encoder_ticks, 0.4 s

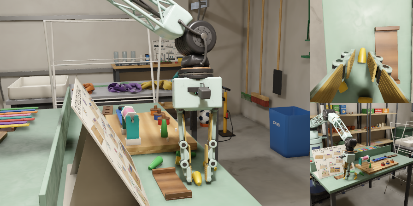R joints -1 69 55 -12 58 -73, 1058 -45 30, -3 -17 -98, -99 17 0, 36. Torso joints 228. Base. Camera 793 -897 396, 18 96 -20, 98 -18 -2
2039,2838,2675,1914,2704,1216,36,228,0,0,2048

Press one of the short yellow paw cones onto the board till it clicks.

2062,2832,2683,1989,2690,1152,36,229,0,0,2048
